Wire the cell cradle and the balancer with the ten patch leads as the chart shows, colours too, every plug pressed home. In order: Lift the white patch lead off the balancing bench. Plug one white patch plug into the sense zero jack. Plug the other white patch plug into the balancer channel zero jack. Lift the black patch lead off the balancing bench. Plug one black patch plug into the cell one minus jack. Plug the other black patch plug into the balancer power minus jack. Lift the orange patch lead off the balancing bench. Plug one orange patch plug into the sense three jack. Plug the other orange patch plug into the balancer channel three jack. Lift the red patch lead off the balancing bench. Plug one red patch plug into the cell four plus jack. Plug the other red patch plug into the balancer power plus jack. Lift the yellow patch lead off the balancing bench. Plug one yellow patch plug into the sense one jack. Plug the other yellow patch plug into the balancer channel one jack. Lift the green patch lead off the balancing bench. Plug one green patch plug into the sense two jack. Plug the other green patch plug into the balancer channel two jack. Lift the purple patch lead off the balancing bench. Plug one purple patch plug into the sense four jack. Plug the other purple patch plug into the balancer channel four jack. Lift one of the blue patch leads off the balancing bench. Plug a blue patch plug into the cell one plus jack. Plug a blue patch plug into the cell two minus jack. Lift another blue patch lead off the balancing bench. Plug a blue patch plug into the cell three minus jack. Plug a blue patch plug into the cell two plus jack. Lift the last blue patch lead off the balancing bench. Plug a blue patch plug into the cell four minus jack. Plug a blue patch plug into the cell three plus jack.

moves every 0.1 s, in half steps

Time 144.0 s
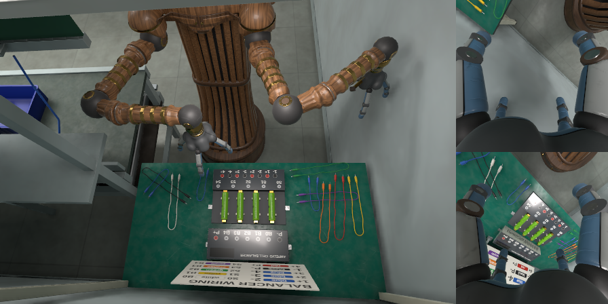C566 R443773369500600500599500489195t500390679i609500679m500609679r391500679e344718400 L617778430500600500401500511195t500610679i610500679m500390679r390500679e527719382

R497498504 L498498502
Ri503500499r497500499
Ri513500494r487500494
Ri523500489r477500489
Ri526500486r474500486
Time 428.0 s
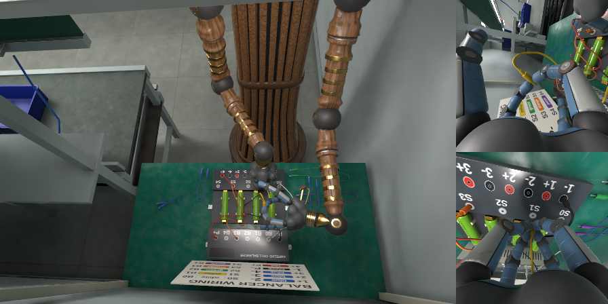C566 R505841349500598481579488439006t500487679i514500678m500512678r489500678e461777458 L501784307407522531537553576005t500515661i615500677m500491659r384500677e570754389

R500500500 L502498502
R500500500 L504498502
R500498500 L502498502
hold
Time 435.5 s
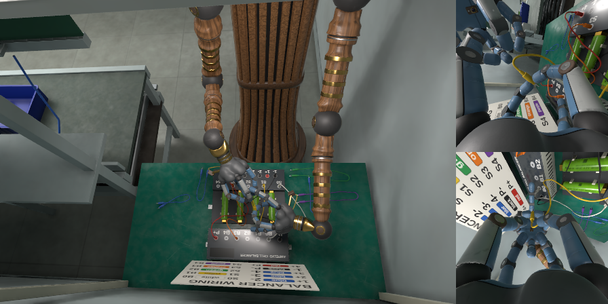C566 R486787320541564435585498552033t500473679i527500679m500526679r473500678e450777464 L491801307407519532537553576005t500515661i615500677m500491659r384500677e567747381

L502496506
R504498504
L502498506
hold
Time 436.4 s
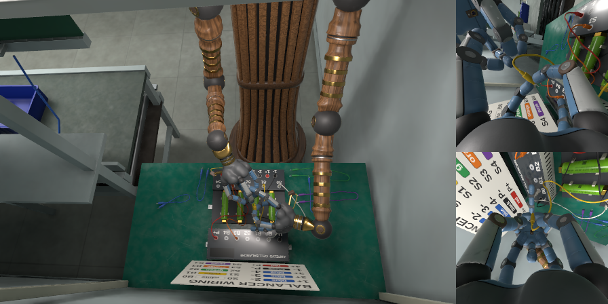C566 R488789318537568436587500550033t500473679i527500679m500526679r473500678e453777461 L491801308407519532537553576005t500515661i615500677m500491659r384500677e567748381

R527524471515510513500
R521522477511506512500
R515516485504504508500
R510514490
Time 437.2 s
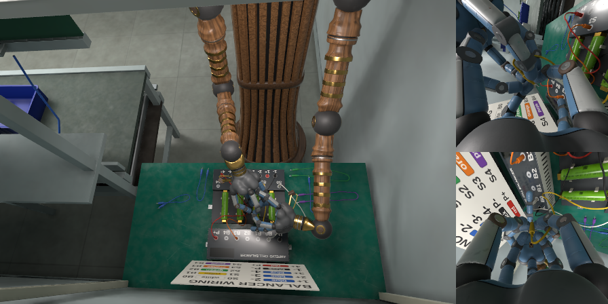C566 R493797311527575440589504545033t500473679i527500679m500526679r473500678e463777452 L491801308407519532537553576005t500515661i615500677m500491659r384500677e567748382

Rt500503500i497500500m500498500r502500500
Rt500505500i495500500m500495500r504500500 Lm500514489
Rt500505500i494500500
Rt500505500i494500500m500495500r504500500
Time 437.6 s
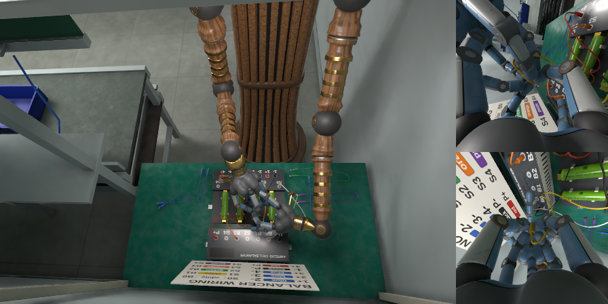C566 R493797311527575440589504545026t500478679i523500679m500523679r476500679e463777452 L492801308407519532537553576005t500515661i615500677m500491659r384500677e567748382

Rt500505500i494500500m500495500r504500500
Rt500505500i494500500m500495500r505500500
Rt500505500i494500500m500495500r505500500
Rt500505500i493500499m500494500r506500500
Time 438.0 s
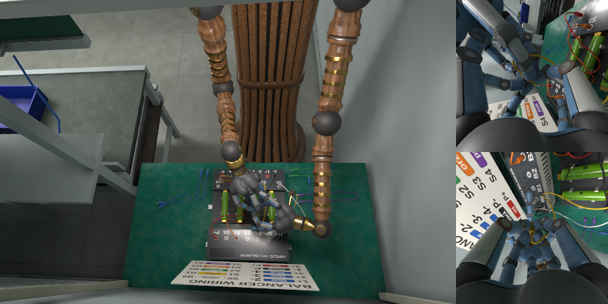C566 R493797311527575440589504545014t500484679i518500680m500518679r479500680e463777452 L492801308407519532537553576005t500515661i615500677m500490659r384500677e567748382

Rt500506500i492500499m500494500r507500500 L500496504
R502500500t500506500i491500498m500494499r508500499
Rt500501499i490500498m501498499r509500498
Ri488500498r510499497
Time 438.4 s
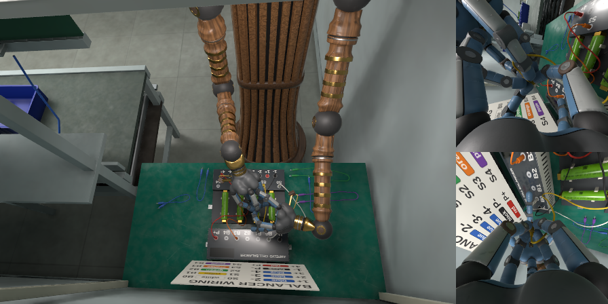C566 R493796311527575440589504545009t500487680i516500682m499516681r482501682e463777452 L492801307407519532537553576005t500515661i615500677m500490660r384500677e568747381

Ri487500498m501498498r511499497
Rt500502499i486500497m501496498r506499497
Rt500507497i485500491m501490495r513499493
Rt500511494i479500485m500483491r519499488 Lt500491494m500516487
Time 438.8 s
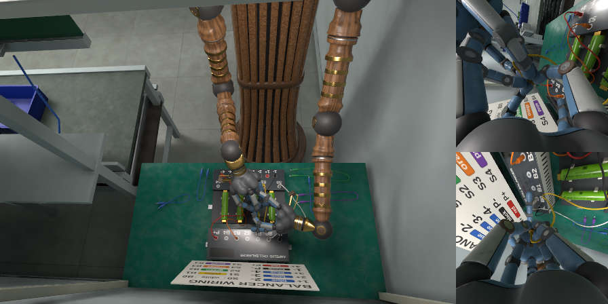C566 R493796311527575440589504545008t500487679i512499684m500515680r483501682e463777452 L492801307407519532537553576005t500514660i615500677m499490660r384500677e568747381

R502502500t500514492i475501482m500479488r525499485
hold
Ri477503485
hold
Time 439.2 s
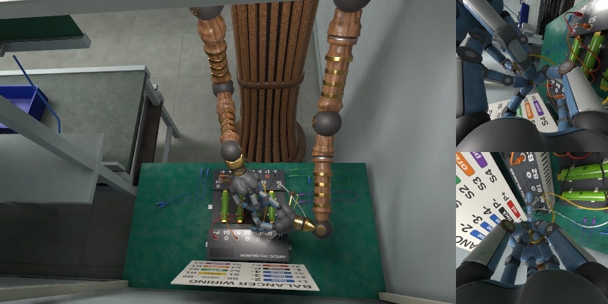C566 R493797311527575440589504545006t500488679i510497681m500514679r484501681e463777452 L492801307407519532537553576005t500514660i615500677m499490660r384500677e568747381

Lt500492495m501517486
hold
Rt500516491i472503481m500475485r529499482 Lt500495497m501511492
Rt500517489i470503479m500474483r530499480 Lt500499500m500502499
Lt500501500m500499500
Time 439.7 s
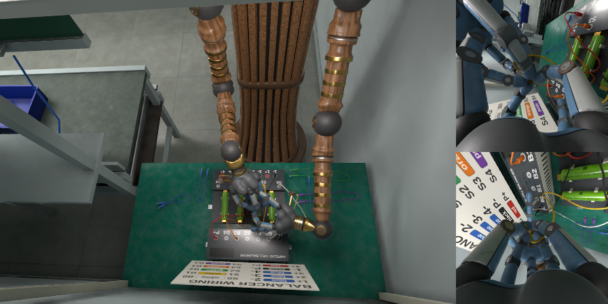C566 R493797311527575440589504545005t500488679i510497681m500513679r485501681e463777452 L492801307407519532537553576006t500515660i615500677m499489661r384500677e568747381

Lt500501500m500499500
Lt500502500m500499499
Lt500503500m500498499
Lt500505501m501497499
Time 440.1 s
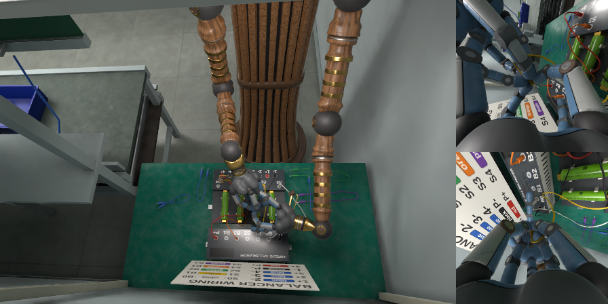C566 R493797311527575440589504545005t500489678i510497681m500514679r485501681e463777452 L492801307407519532537553576009t500516659i615500677m498487661r384500677e568748381

Lt500505501
Lt500505502m501498500
hold
L504496504
